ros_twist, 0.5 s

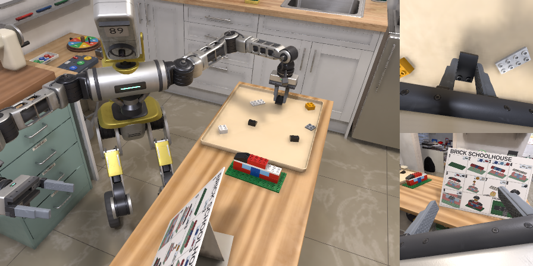R 639 -246 213, 40 91 -7, 87 -36 33, 110. L 160 633 43, 0 0 -100, -69 -73 0, 31. Base. Camera 1235 -91 818, -75 25 -61, 31 95 1

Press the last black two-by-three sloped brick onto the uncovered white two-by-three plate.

right_twist: {linear: {x: 0.000, y: 0.000, z: 0.000}, angular: {x: 0.00, y: 0.00, z: 0.00}}
right_gripper: {position: 0.110}
left_twist: {linear: {x: 0.193, y: -0.113, z: 0.056}, angular: {x: 0.00, y: 0.00, z: 0.73}}
left_gripper: {position: 0.000}
cmd_vel: {linear: {x: 0.000, y: 0.000}, angular: {z: 0.000}}
